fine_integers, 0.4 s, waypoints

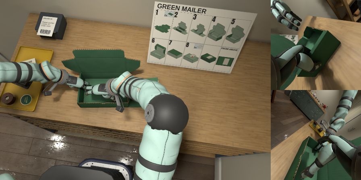R 467 -21 124, 0 8 -100, 9 99 8, 81, tips 13 -19 99, 18 97 99, 4 98 101. L 526 98 36, 14 1 -99, -7 100 0, 5, tips 13 -33 102, 17 -51 105, 1 -50 104. Base. Camera 214 -200 950, 34 5 -94, 14 -99 0
46708,-2102,12372,-1399,-31351,-1332,8060,1261,-1853,9915,1788,9747,9913,358,9779,10058,52580,9846,3596,-981,29985,42,523,1342,-3294,10237,1733,-5126,10477,135,-5028,10438,0,0,0

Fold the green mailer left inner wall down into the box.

46565,-1889,12365,-33,-30965,-1683,8060,1244,-1843,9835,1791,9759,9908,382,9773,10060,52642,9691,3627,-970,29978,58,2,1564,-6292,8518,1676,-2702,9226,373,-3701,9748,-2,-2,0
